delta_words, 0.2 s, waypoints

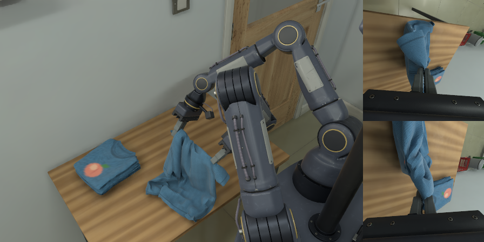R -44 906 881, -48 82 -30, -57 -55 -61, 4. L 95 908 752, -63 77 -10, -57 -55 -61, 2. Base. Camera 1105, -2 69 72, 100 2 0

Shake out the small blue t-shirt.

R right 21 down 28 away 25 tipnear 2 ccw 1 tipright 1 open 1 L right 21 down 28 away 25 tipnear 1 ccw 1 tipright 1 open 1 B500500500
